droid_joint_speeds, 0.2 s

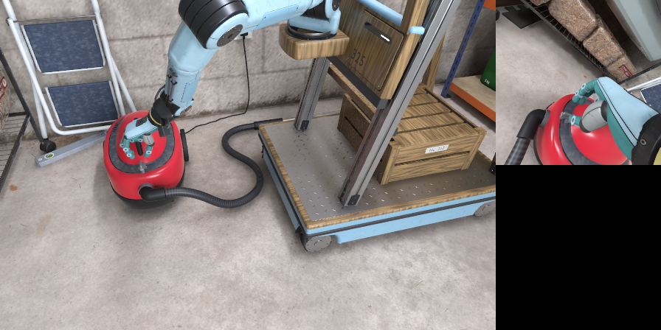R joints -44 78 -40 120 -1 -43 53, 833 -32 295, 13 -11 -99, 98 -15 14, 26, tips 14 27 124, 24 67 125, 7 70 126, -10 41 63, -22 39 58. Torso joints 261. Camera 710 889 989, -18 -74 -65, -97 24 0

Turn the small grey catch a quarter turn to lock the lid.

[-0.14, -0.10, -0.05, 0.44, 0.19, -0.73, -0.04, 0.52, 0.000, -0.034, 0.001, -0.001, 0.039, 0.001, 0.000, 0.037, 0.001, 0.000, 0.000, 0.007, -0.002, 0.001, 0.005, -0.001]
